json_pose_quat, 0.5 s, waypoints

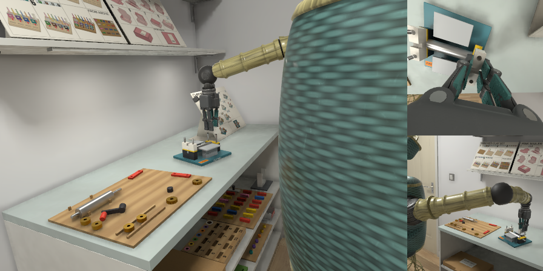R 843 -320 131, 0 0 -100, 9 -100 0, 19. Base. Camera -102 480 395, 76 -60 -24, -63 -77 -7
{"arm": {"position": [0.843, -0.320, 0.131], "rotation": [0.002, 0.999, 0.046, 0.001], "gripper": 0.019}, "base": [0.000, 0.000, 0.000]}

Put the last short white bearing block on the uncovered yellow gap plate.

{"arm": {"position": [0.843, -0.319, 0.107], "gripper": 0.000}}
